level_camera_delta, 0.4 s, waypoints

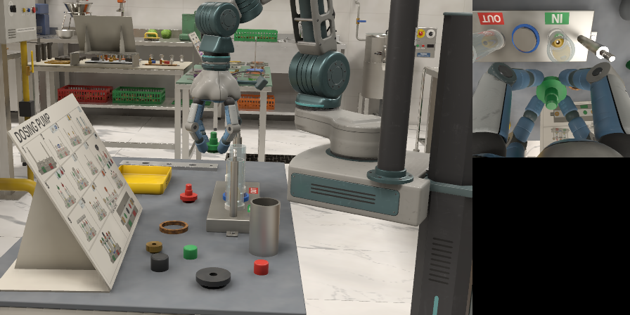R -41 293 1322, -1 100 0, -74 -1 -68, 36, tips 0 -27 157, 27 0 157, 0 28 157, -27 0 157. Base. Camera 463, 1 24 97, 100 -3 0

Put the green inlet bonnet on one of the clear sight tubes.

R548494485500500499485t500509496i485500494m500486494r515500494 B500500500
